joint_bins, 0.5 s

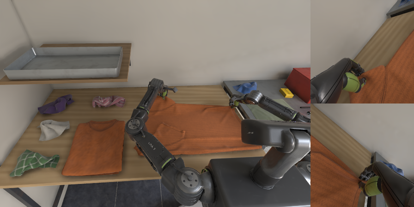R joints 84 48 -78 94 54 -68 50, 614 -232 39, 13 -1 -99, 99 0 13, 0, tips 16 43 122, 21 59 125, 3 58 125, -13 54 121, -28 55 110. L joints 89 38 -75 65 79 -60 5, 680 231 77, 10 -3 -99, -92 37 -11, 0, tips 16 -44 121, 22 -59 125, 4 -59 125, -12 -55 121, -28 -57 109. Torso joints 238. Base. Camera -200 354 777, 76 -6 -65, -6 -100 1

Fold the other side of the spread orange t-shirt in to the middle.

123 144 131 160 102 134 151 0 128 128 128 128 128 128 128 127 128 128 128 128 128 128 128 140 160 124 200 94 117 210 0 128 128 128 128 128 128 128 128 128 128 128 128 128 128 128 128 128 128 128
